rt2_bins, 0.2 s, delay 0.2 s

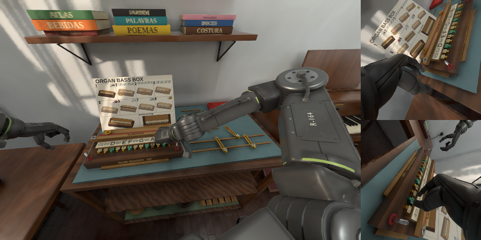R 468 -109 106, 44 -16 -89, 41 91 3, 4, tips 12 27 104, 13 51 105, 5 37 63, -8 34 56, -18 33 50. L 593 272 152, 0 0 -100, -60 80 0, 32, tips 12 -17 104, 20 -62 105, 5 -61 105, -8 -34 55, -18 -32 50. Base. Head -24 40. Camera 131 -34 520, 70 -31 -64, -41 -91 0

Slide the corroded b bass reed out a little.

0 131 128 119 127 127 130 236 128 128 128 128 128 128 128 128 128 128 128 128 128 128 128 128 128 128 128 128 128 155 128 128 128 128 128 128 128 128 128 128 128 128 128 128 128 128 128 128 128 128
